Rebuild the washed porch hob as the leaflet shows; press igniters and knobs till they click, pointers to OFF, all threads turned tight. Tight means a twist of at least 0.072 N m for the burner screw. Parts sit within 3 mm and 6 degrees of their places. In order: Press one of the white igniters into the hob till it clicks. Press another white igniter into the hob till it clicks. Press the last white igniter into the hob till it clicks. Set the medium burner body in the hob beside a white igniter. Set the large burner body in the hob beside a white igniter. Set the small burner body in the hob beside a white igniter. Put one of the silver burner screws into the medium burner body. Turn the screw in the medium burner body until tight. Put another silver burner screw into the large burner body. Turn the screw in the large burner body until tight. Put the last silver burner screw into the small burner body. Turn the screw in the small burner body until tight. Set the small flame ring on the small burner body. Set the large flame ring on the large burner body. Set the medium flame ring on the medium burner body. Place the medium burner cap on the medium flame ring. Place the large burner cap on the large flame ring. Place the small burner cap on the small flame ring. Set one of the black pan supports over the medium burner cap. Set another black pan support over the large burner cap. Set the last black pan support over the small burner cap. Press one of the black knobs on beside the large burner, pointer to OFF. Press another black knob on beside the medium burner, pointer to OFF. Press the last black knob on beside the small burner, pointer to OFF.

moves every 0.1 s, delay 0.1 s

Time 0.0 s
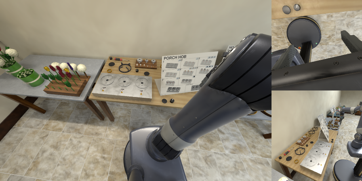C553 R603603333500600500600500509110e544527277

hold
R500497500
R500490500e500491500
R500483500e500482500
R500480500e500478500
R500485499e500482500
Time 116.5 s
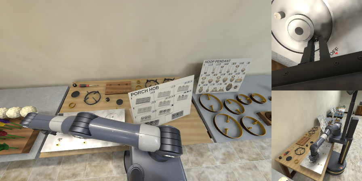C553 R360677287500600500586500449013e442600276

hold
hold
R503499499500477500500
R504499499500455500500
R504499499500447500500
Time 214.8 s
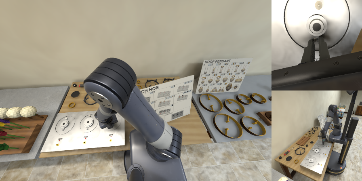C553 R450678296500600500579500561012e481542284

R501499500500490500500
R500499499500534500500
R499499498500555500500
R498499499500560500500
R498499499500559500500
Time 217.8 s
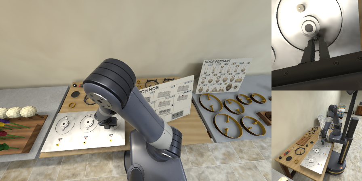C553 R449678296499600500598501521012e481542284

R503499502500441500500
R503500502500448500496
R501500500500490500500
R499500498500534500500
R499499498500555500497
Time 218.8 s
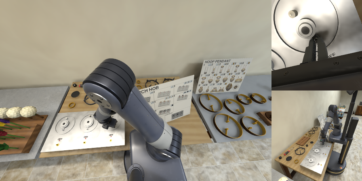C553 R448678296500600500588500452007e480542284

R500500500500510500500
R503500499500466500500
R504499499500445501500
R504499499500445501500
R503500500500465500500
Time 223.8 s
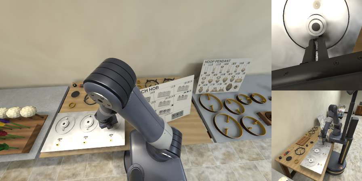C553 R449678296500600500598500517008e481542283

R498500500500560500500
R498500501500559500500
R498500501500552500504
R500499500500510500500
R502499499500465500500
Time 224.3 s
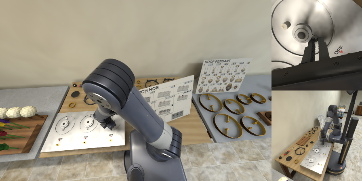C553 R448678296500600500580500440012e480543284

R504499499500445501500
R504500499500446501500
R503500500500465500500
R502500500500487500500
R501499500
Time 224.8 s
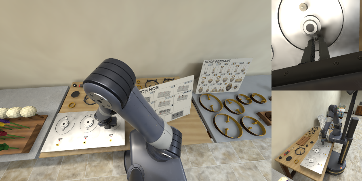C553 R449678296500600500600500508012e481542284

hold
hold
hold
R502500500500483500500
R503500500500465500500
R503500501500460500500
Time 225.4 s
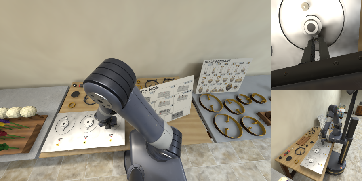C553 R449678296500600500597500525012e481542284

R503500501500463500488
R502500501500477500500
R502500500500491500500
hold
R501500500500503500500
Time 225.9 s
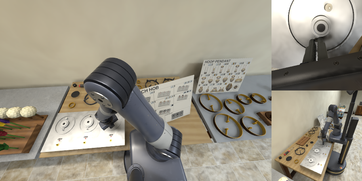C553 R450678296499600500577500564007e481542284

R501500499500515500500
R500500499500528500500
R499500499500537500500
R499500499500540500500
R499500500500542500500
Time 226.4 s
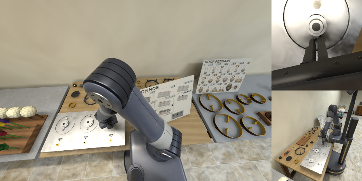C553 R449678296500600501597500525007e481542283

R498500500500544500500
R498500501500544500500
R499500501500540500500
R500500501500526501500
R500500500500509501510
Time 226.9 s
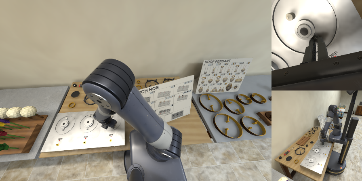C553 R448678296500600500588500453008e480542284

R501500500500501500506
hold
hold
hold
hold
R502499499500478500500
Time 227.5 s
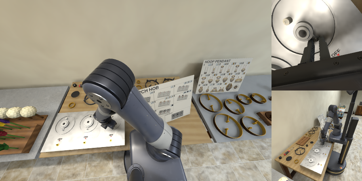C553 R448678296500600500586500450014e480543284

R503499499500456500500
R504500500500447501500
R504500500500445501500
R504499501500445500500
R503499501500450500486
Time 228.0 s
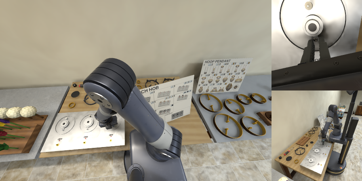C553 R449678296499600500592501540014e481542284

R503500501500468500500
R502500500500489500500
hold
R501500500500502500500
R501500499500514500500
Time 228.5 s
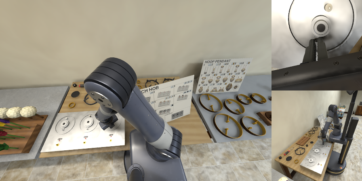C553 R450678296499600500578501563007e481542284

R500500499500528499500
R499500499500537499500
R499500499500542500500
R498500500500544500500
R498500500500544500500
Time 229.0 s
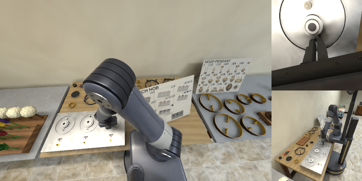C553 R449678296500600500600500502007e480542284

R498500501500543500500
R499500501500539500500
R500500501500525500500
R500500500500509501510
R501500500500502501506
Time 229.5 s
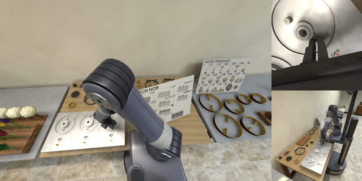C553 R448678296500600500586500450012e480543284

hold
hold
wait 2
R501489500
R501478501
R502469507501498499500
